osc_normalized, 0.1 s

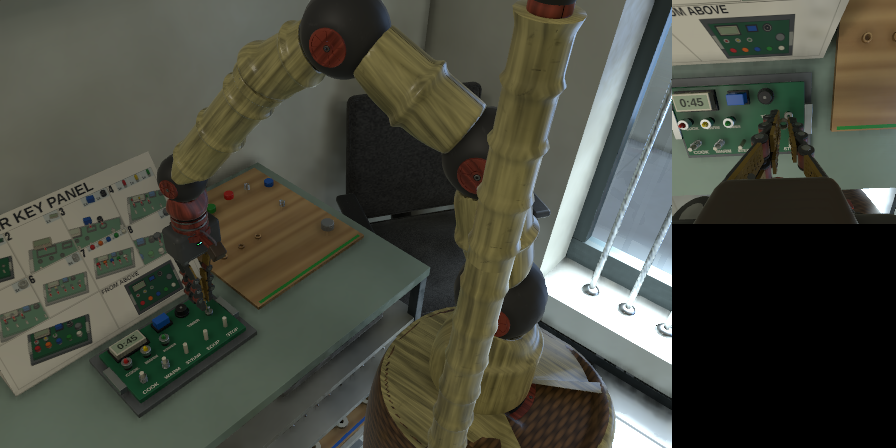R 542 178 82, 0 0 -100, 0 -100 0, 11. Base. Camera -213 612 946, 53 -57 -63, -72 -70 2

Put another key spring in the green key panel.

[-0.062, 0.101, 0.000, 0.000, 0.000, 0.000, 0.87, 0.000, 0.000, 0.000]
